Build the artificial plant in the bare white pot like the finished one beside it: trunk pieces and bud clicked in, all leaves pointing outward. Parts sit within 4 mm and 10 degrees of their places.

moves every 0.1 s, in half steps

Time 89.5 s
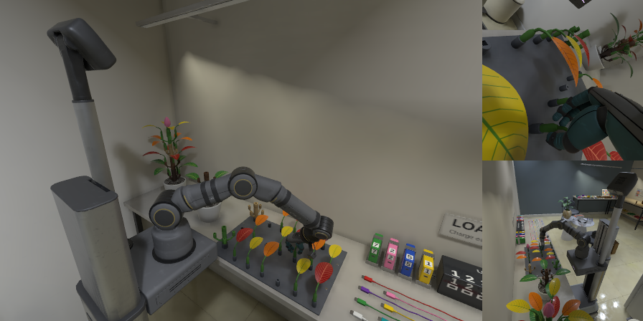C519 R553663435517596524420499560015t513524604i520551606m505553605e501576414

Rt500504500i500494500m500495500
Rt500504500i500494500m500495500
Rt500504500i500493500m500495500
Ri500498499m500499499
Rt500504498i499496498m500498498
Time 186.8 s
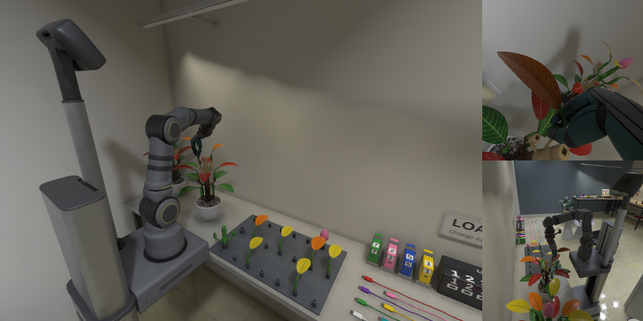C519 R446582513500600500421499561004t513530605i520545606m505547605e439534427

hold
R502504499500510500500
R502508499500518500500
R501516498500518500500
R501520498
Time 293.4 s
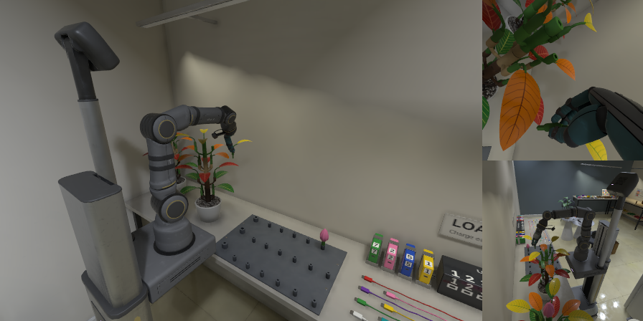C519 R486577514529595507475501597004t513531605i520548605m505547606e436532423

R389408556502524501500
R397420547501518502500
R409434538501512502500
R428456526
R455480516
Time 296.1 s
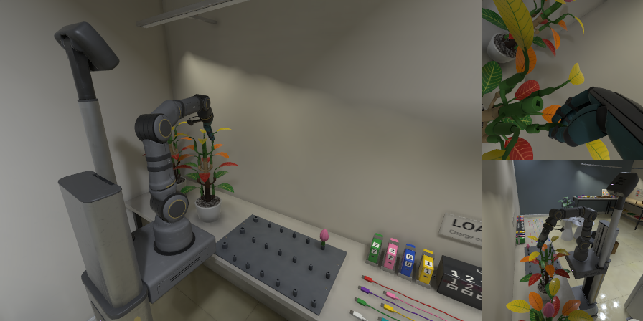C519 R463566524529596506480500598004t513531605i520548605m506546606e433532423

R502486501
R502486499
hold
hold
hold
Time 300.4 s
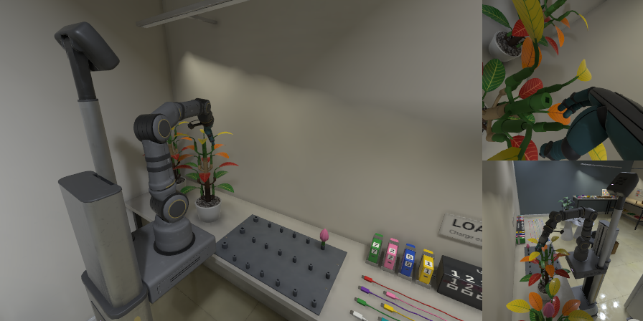C519 R464570523529596506480500598054t512507605i520574606m506572606e433532422

hold
Ri500499500
R502486499
R502462499
R510432497500504500500
R522412491501510502500
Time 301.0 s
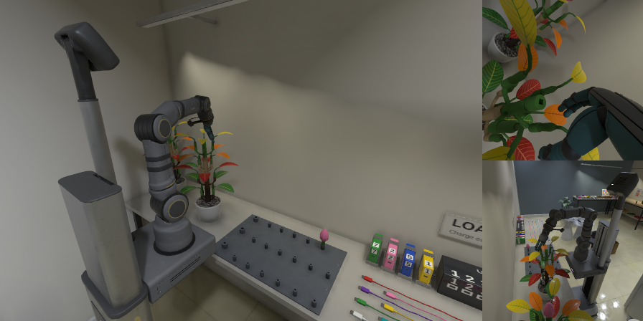C519 R464566523529596506480500598056t512505605i520573606m506573606e433532423

R546410480499518502500
R574424468499524504500
R603448453499530504500
R626476440500536506500
R642504431500542506500
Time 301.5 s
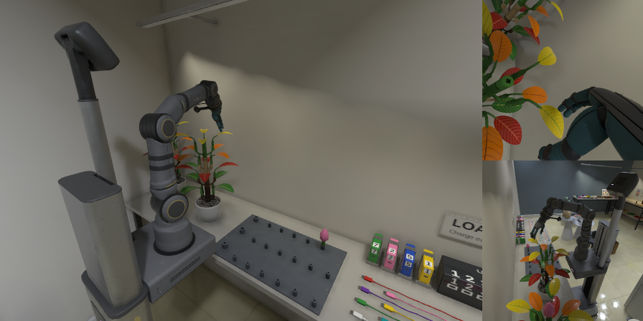C519 R478552517527596501496500600056t512505605i520573606m506573606e436532425

R649526426500548506500
R647542427502552506500
R645554426502556508500
R638564425502560508500
R637572426502562508500
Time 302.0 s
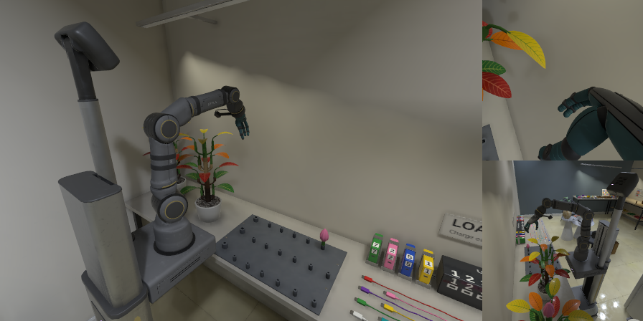C519 R506560503520598494531500595056t512505605i520573606m506573606e439532425

R633578427504564507500
R631580428504564507500
R626584427506564507500
R624586427506564507500
R621590429506566507500
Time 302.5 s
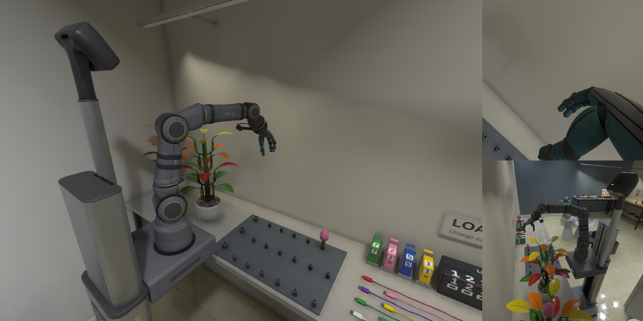C519 R531576489511599490568500573056t512505605i520573606m506573606e446533428

R619594429506566505500
R616596428507564504500
R614598428507564502500
R614600428509562502500
R612604429509562502500
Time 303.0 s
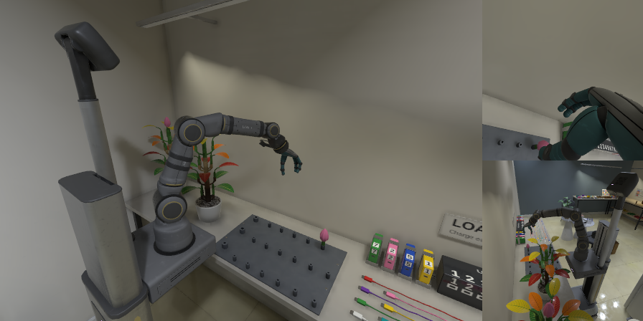C519 R554595475503600491593501537056t512505605i520573606m506573606e460537433

R609608430508558500500
R605612431508556500500
R601616434506554500500
R600620437506550500500
R591624442506546498500
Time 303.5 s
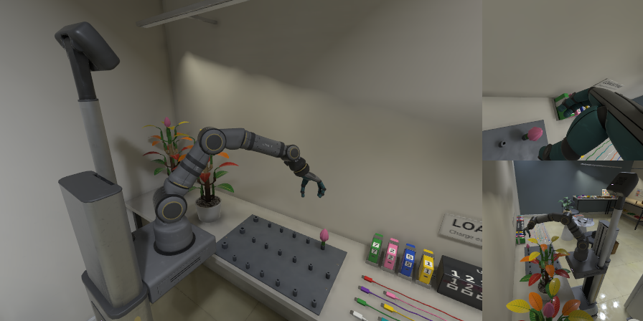C519 R575617462499600496600501499056t512505605i520573606m506573606e477548440

R580626447505540496500
R565624458505534496500
R547614469503526497500
R530598483504518499500e540566509
R516580491502512499500e527550507
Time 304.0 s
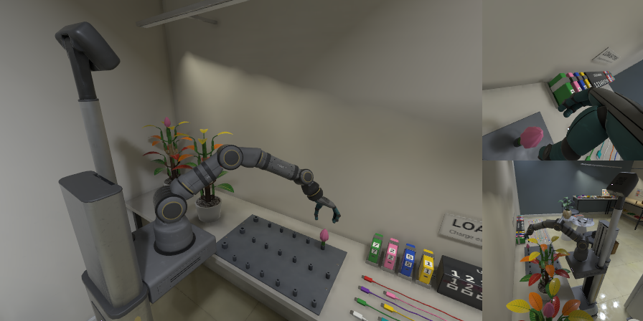C519 R587640454499600500597501477056t512505605i520573606m506573606e489565444

R507556496e516532504
Re507516504
hold
hold
hold
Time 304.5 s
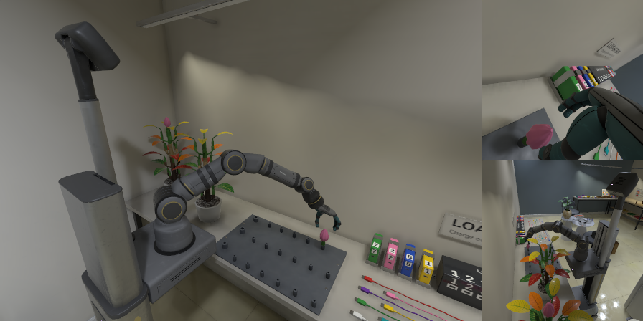C519 R588647453500600500597500474056t512505605i520573606m506573606e492569444

hold
hold
R498500501
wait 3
R500514500t500503500i500499500m500497500
R499528498500502500500t500505500i500497500m500495500
R498544499m500495500
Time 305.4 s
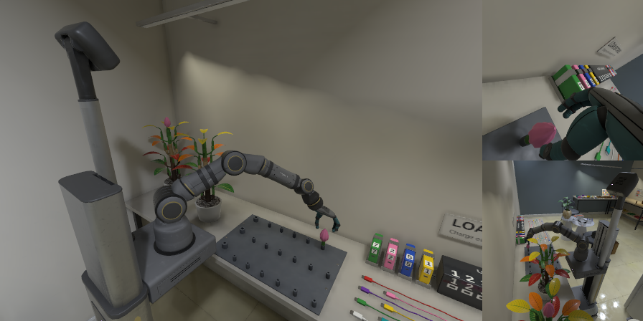C519 R588650453500600500596500474050t512508605i520572606m506570606e492570445

R499550498t500504500i500497500m500495500
R500548500t500504500i500496500m500494500
R500540500t500504500m500494500
Rt500504500i500496500m500494500
R500512500t500504500i500495500m500494500
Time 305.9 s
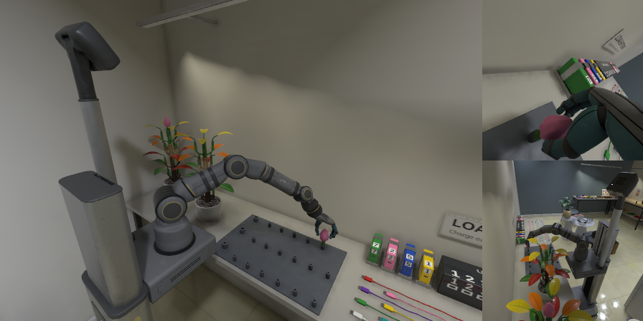C519 R588658453500600500596500473038t513513605i520567606m506562606e493574446

Rt500504500i500495500m500494500
Rt500504500i500494500m500494500
Rt500499500i500494500m500499500
Ri500493500m500500499
Ri500493500
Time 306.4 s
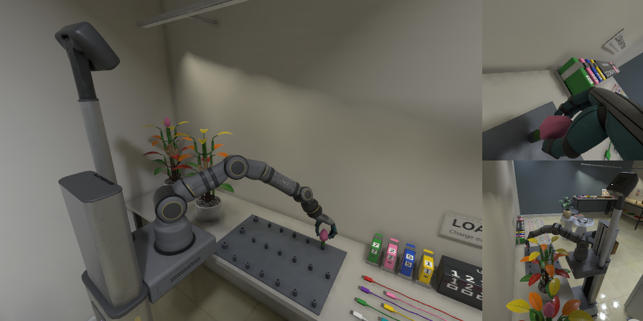C519 R588658453500600500596500473033t512513605i520558606m506559606e494574446

Rt500503499i500498499m500498499
Rt501510499i500497499m500495499
Rt501516497i499495498m499493498
Rt501517497i499493498m499492498
Rt501511498i499494498m499495498
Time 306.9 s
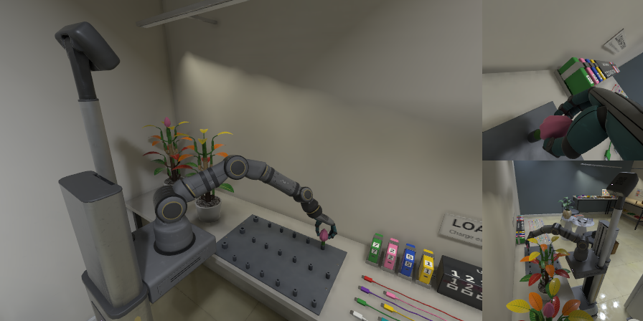C519 R588658453500600500596500473029t513515604i520557605m505557605e493574446

R500494500
R500488500
R500478500i499495499
R500472500
R500464500
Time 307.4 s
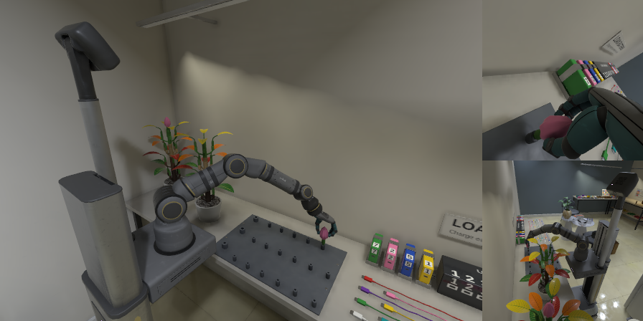C519 R588655453500600500596500473030t513515604i520558605m505557605e493573446

R500460500
R500460500
R500462500
R500472500
R500482500
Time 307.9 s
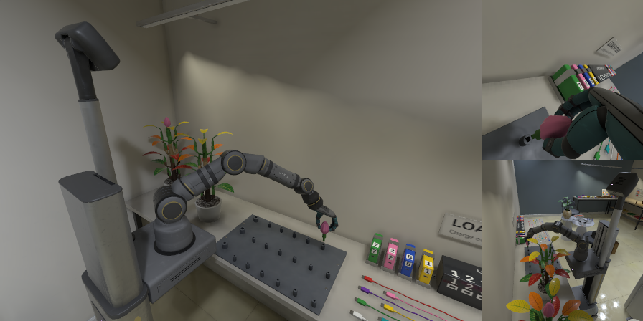C519 R588648453500600500596500473030t513515604i520558605m505557605e492569445

hold
hold
hold
R495474504t500511499m501495499
R486446510
R466412525
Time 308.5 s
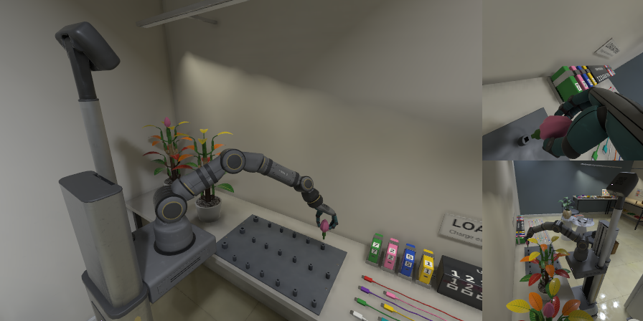C519 R587645453500600500596500473030t513515605i520558605m506557605e490567445

R441392540
R418382556500498500500
R402380563500496500500t500513498i499494499m499494498
R390384566500490500500t500514497i499493498m499493497
R384388566500480500500t500516496i499492498m499492497
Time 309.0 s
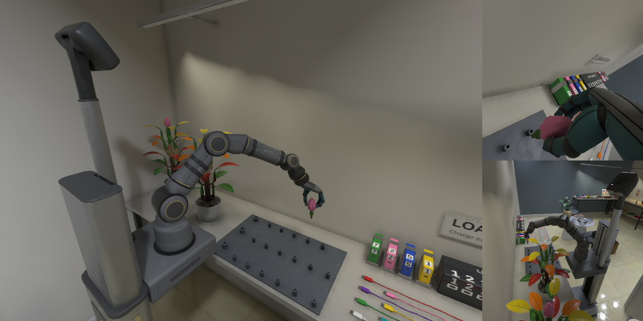C519 R573623463501600500597500475030t512515605i520558605m505557605e475550446

R380392567499470502500
R378396566499464502500t501516497
R376398566499456502500
R373400565501452502500
R373402565500446500500
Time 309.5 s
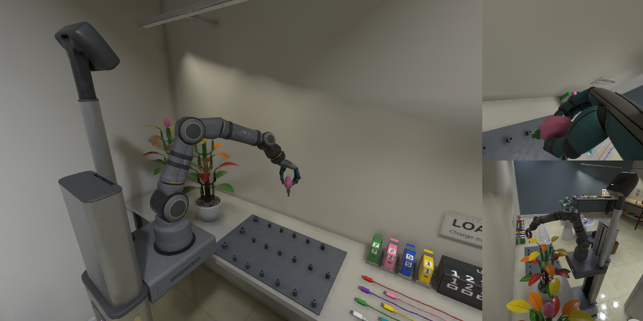C519 R549602476500600500600500499029t512515604i520557605m505557605e455537437

R371404564500444500500
R371406564498440501500
R369406564499438502500
R369408564499436502500
R369408566501436502500
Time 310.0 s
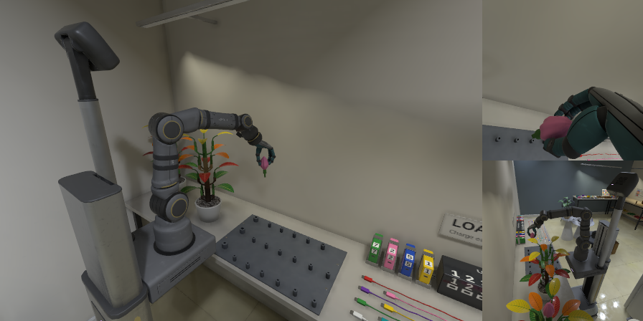C519 R523584488500600500593500538029t512515604i520557605m505557605e441532424

R367410567501436502500
R367410567500434500500
R365412565500436500500
R365414565500436500500
R364414568501440502500
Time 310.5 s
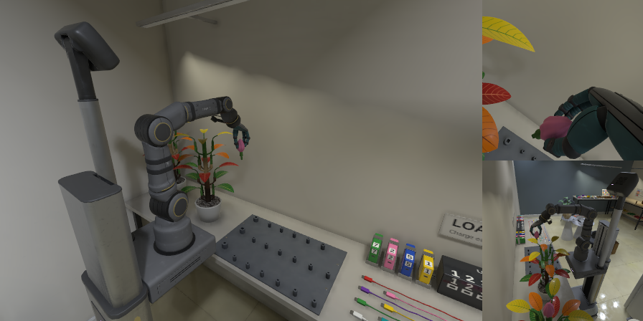C519 R497567500501600500569499573029t512515604i520557605m505557605e436533416

R362416568499442502500
R360418571501446502500
R362420570501450502500
R370428568501456502500
R380436565500464500500
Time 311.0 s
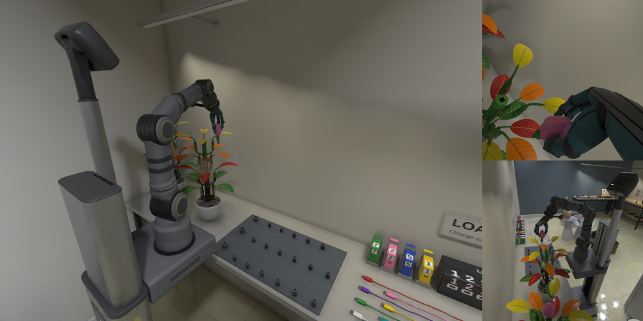C519 R469551513501600500538500592029t512515604i520557605m505557605e437532420

R398450556500472500500
R418464547500480500500
R445484531501488502500t502513498i499494499m500493498
R468502520t502512498i499495499m501494498
R486508508t501511498
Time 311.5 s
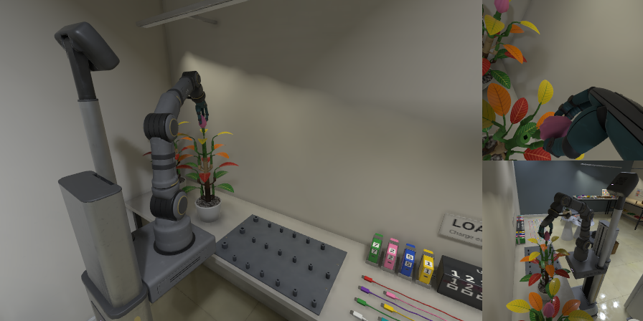C519 R453544522501600500525500597030t512515604i520557605m505557605e438532427

R497508503m500495498
hold
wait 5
R504500501
hold
hold
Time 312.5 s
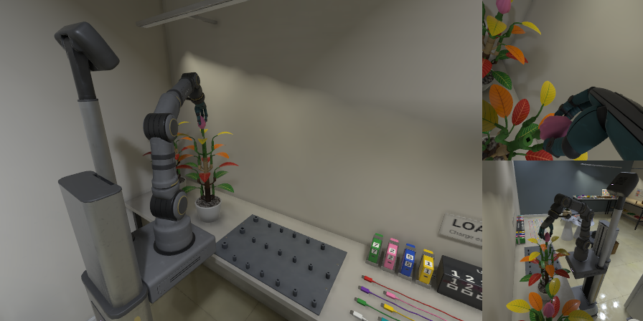C519 R453545522500600500525500597030t513515604i519557605m505557605e438532426

R506508500496500501500
R508516500495500504500
R508518500
R506516500
R502516501
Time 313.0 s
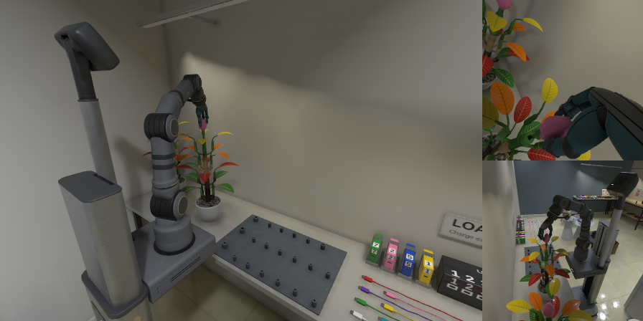C519 R453548522499600498525503597030t513515604i519557605m505557605e438532427

R502520499
R502522499
R502522499
hold
hold
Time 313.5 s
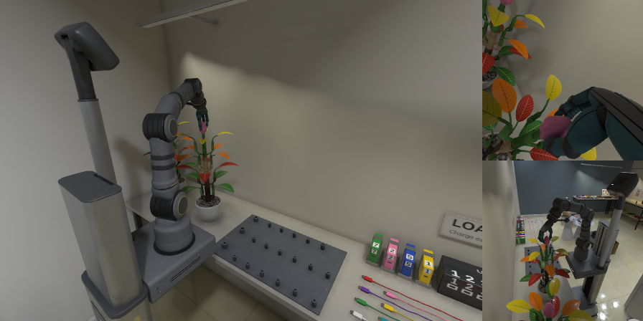C519 R453552522499600498525502597030t513515604i519557605m505557605e437532425

hold
hold
hold
R502508501
R502514501
R503522503
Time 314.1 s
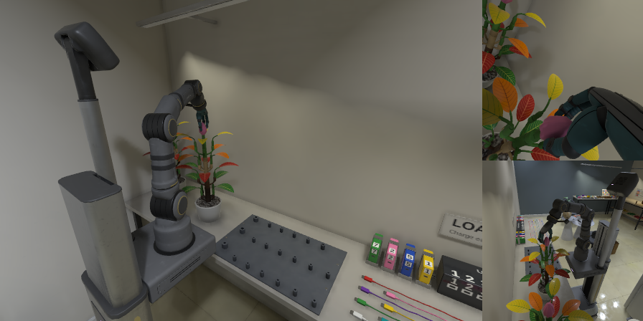C519 R453553522499600498525502597030t513515604i519557605m505557605e437532425

R503524503
R502524501
R502520501
R502518499
R502518501t499513498m500494498
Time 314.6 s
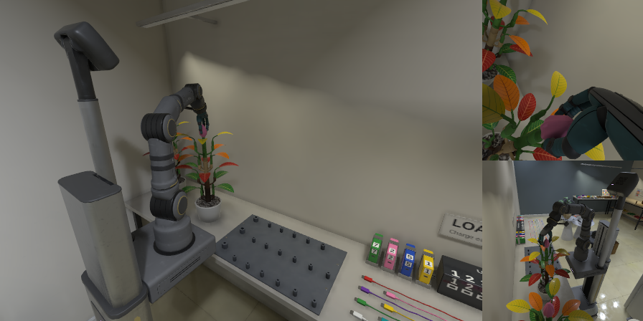C519 R453557523499600498525502597029t512515604i519557605m505556604e437532424

Rt500514497i500494498m500493498
Rt500516497i499493498
R502502499
R502494499i499494499
hold
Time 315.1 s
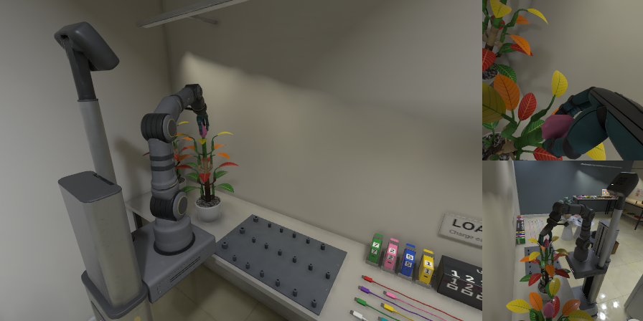C519 R453557523499600498525502597029t512515604i520557605m505557604e437532424

R502494501
Rt501513498
Rt501510498i499495499m500494498
Rt501511498
Rt501513498i499494499
Rt501516497i499493498m500493497
R502492499
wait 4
Rt500508499i500497499m500496499
Rt500500499i500499500m500499500
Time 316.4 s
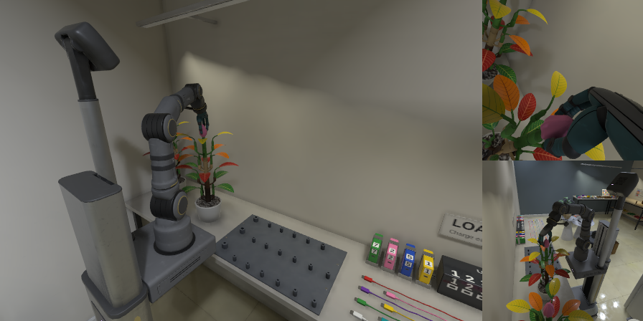C519 R453556523499600498525503597030t512515604i520558605m506557605e437532424

Rt500499500i500501500m500501500
Rt500499500i500502500m500502500
Rt500499500i500503500m500502500
Rt500498500i500503500m500503500
Rt501493500i500510500m500510500
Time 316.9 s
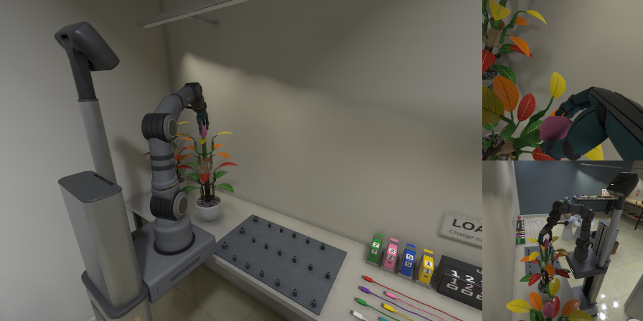C519 R453556523499600498525502597036t512512604i520561605m506560605e437532424

Rt501489500i500515500m500515500
Rt501489500i500515500m500515500
Rt500494500
hold
Rm499502500
R502492499
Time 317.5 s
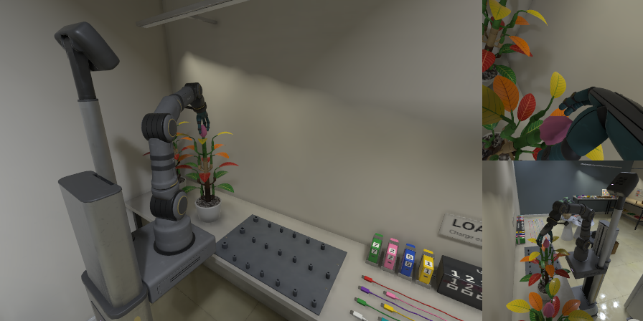C519 R453556523499600498525503597064t512501604i520577606m506577605e437532424

R502478499
R502462499
R502450499
R498444494
R492442486
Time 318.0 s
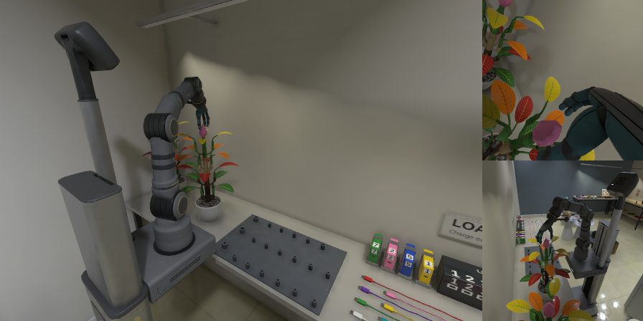C519 R453549523499600498525503597064t512501604i520577606m505577605e438532427

R478448467
R461460445
R442472423
R428484407
R425492403
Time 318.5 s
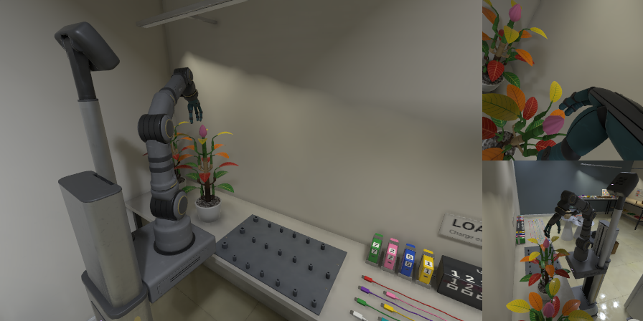C519 R445541512499600498525502597064t512501604i520577605m505577605e435532419

R431498410
R447500426
R461500447
R478500467
R489500484
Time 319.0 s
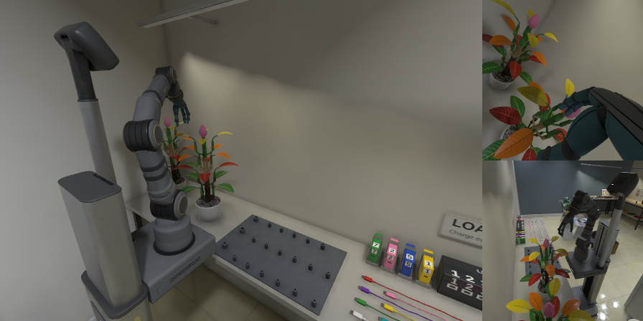C519 R434541498499600498525502597064t512501604i520577605m505577605e432534406

hold
hold
hold
hold
hold
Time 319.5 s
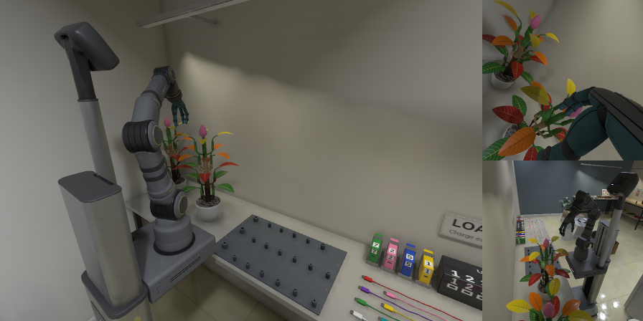C519 R434541497499600498525502597064t512501604i520577605m505577605e432535405

hold
hold
hold
hold
hold
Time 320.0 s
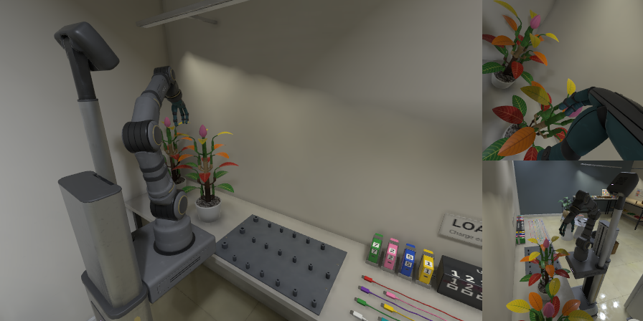C519 R434541497499600498525502597064t512501604i520577605m505577605e432535405

done
